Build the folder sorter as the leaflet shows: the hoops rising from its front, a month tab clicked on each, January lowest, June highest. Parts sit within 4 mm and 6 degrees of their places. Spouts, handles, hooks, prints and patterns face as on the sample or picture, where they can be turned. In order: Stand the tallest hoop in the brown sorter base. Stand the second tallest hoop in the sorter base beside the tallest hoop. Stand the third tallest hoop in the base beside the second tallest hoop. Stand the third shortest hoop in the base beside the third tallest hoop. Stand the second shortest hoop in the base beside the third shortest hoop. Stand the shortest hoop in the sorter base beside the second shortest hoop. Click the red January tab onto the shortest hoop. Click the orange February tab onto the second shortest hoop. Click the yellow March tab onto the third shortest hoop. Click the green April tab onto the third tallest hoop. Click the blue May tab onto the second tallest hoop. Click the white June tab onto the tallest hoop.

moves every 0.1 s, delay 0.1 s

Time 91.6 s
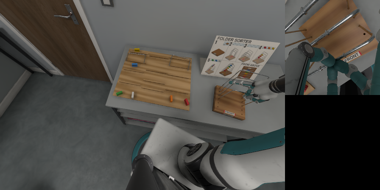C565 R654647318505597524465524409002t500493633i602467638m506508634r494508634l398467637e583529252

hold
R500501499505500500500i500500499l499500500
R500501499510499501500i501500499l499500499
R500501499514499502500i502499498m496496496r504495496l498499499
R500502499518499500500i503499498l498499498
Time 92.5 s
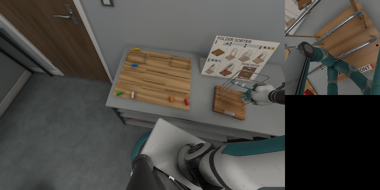C565 R654648319508582556468555423002t500493633i606465635m506508633r494508635l396466637e582528247

R500502500509502490500
R500503501507502490500i501500499
R500505501504502492500
R500507501502501495500
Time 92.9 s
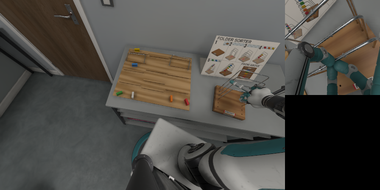C565 R654649320521573565474569432002t500493633i606465635m506508634r494508634l392465634e581528246

R501510501
R501511501
R501508501
R500507501m497496497
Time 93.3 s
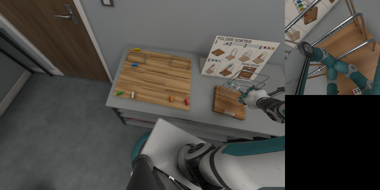C565 R655652321524571566476570433002t500492633i607465634m506508633r493507634l392465634e584528247

R500507501t500505498
hold
Rt500506497
hold
Rt500505498m498498498r503498498
R500503500t500502499m499499499r501499499l499500500
R500501500t500500501m500501500r500501500
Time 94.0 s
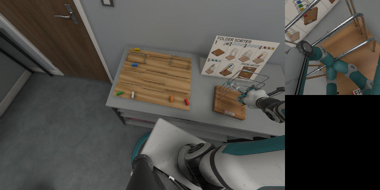C565 R655652321524571566476570433002t500491633i607465634m506506633r493506633l392465634e584528248

R500500500t500499500
Rt500499500m501501500r499501500l500500501
Rt500498500m501502500r499501500l502500502
Rt500496500m502503500r498503500l501500501
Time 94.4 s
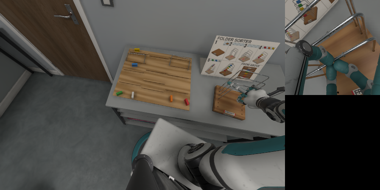C565 R655652321524571566476570433004t500490632i607465634m507507633r492507634l391465633e584528248

Rt500492500i502499499m503506499r497506499l499499499
Ri504499497m503505500r498505499l496499496
Rt500497500i504499496m502504500l495499496
Ri503499497r500502500l496499496
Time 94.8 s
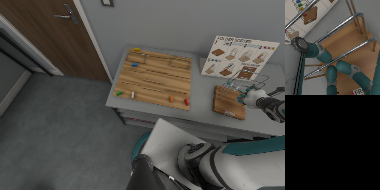C565 R655652321524572566476570433016t500482632i610464632m510512633r490512633l392465633e584528248

Rt500502500i503499497m499500500r501500500l496498496
R500498498t500501499m499499499r502499499
R499495496t500505497i502499498m496496497r504496497l498499498
R497490493499500500500t500501500i503499497m499499500r501500500l497499497
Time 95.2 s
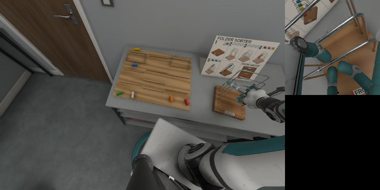C565 R655652321524572566476570433015t500484632i610464632m509513632r491512632l390464632e583528247

R494484489499499500500t500504498i502499498m498497498r502497498l499500499
R489478489500494498500t500499502i504499496m501501501r499501501l496499496
R484476491499487497500m501501501r499501501
R478476497498478495500l496499496
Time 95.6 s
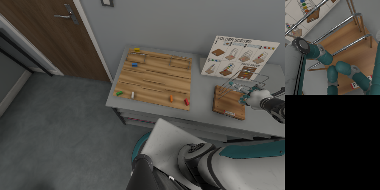C565 R651644317521572567482570431011t500486631i610464632m508511631r492511631l391464632e574526242

R474477503498471493500
R472478508497466491500l496499496
R470480511496463491500
R470484516495461491500
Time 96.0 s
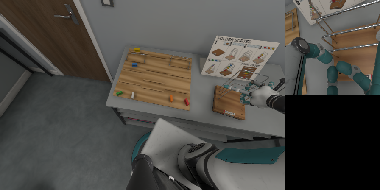C565 R639634319499574568522566428013t500485633i610464632m509512632r491512632l390464632e569525239

R471489522494460491500
R473498531494459492500
R475506540494460492500
R477514549495461492500
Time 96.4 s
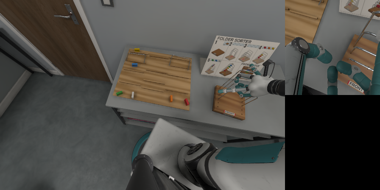C565 R626632330473581551568554451013t500485633i610464632m509512632r491512632l389464631e576527248

R478519554496462492500
R478522556497463491500
R477521556499464491500
R476521555500466491500
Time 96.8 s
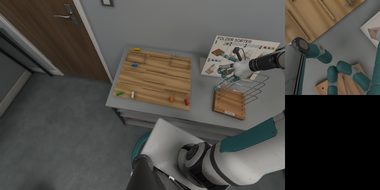C565 R616641352462589526591541495013t500485633i610464632m509512632r491512632l389464631e586536269

R477521555501467490500
R477521555501467490500
R477521555502468489500
R476521554503470489500
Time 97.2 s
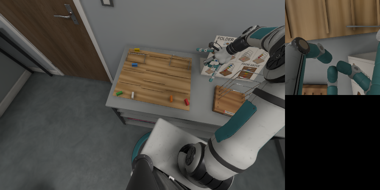C565 R605651376467594507586528542013t500485633i610464632m509512632r491512632l389464631e586551291

R476520554503471488500
R477521554503471488500
R477521554504473488500
R478521551505475488500
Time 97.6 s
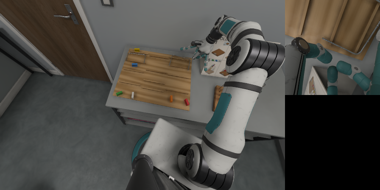C565 R595661400483599498562512577013t500485633i610464632m509512632r491512632l389464631e579571309

R480521546506478488500
R484520537506483490500
R488518527505488493500
R494513516504493496500
